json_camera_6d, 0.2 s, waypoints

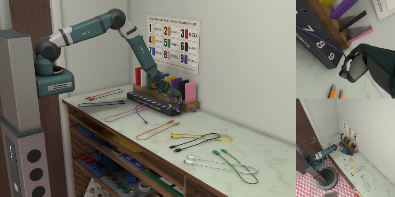R 155 59 1981, 20 97 16, 79 -25 56, 4, tips 18 33 107, 18 60 109, 6 45 65. Base. Camera 732, -1 -95 -32
{"arm": {"position": [0.155, 0.059, 1.981], "rotation": [-0.584, -0.009, 0.812, 0.787, -0.254, 0.563], "gripper": 0.004, "thumb": [0.018, 0.033, 0.107], "index": [0.018, 0.060, 0.109], "middle": [0.006, 0.045, 0.065]}, "base": [0.000, 0.000, 0.000]}

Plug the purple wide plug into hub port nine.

{"arm": {"position": [0.156, 0.051, 1.977], "rotation": [-0.583, -0.009, 0.812, 0.787, -0.252, 0.563], "gripper": 0.000, "thumb": [0.018, 0.035, 0.105], "index": [0.019, 0.055, 0.107], "middle": [0.006, 0.045, 0.066]}, "base": [0.000, 0.000, 0.000]}
